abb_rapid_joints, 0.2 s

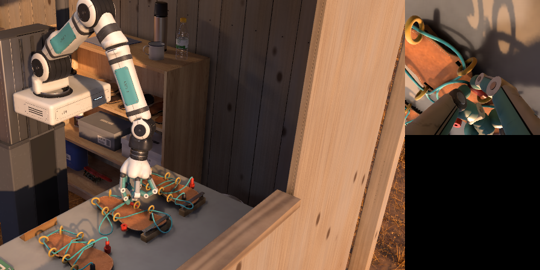R joints 8 40 112 -30 29 27, 536 -123 50, 0 -24 -97, 99 -13 3, 37, tips 0 25 106, 9 -4 148, 16 22 108, -16 22 108, -11 -2 148. Torso joints 766. Base. Camera 1419 -1240 975, -44 79 -43, 85 51 7
MoveAbsJ [7.5,40.4,112.3,-30.2,28.7,27.0], vmax, fine, tool0;
g_MoveTo 36.9;
Set_thumb [0.0,25.2,105.9];
Set_index [9.3,-3.9,148.3];
Set_middle [15.8,22.2,108.3];
Set_ring [-16.1,21.5,108.0];
Set_little [-11.0,-2.1,148.1];
Set_torso [765.8];
Set_base [0.0,0.0,0.0];

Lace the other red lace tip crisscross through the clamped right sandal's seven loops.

MoveAbsJ [3.7,41.4,113.1,-45.4,29.8,48.1], vmax, fine, tool0;
g_MoveTo 36.8;
Set_thumb [0.0,25.0,105.9];
Set_index [1.9,-3.0,144.6];
Set_middle [16.2,21.4,108.3];
Set_ring [-16.0,21.5,107.8];
Set_little [-3.1,-1.5,144.3];
Set_base [0.0,0.1,0.0];
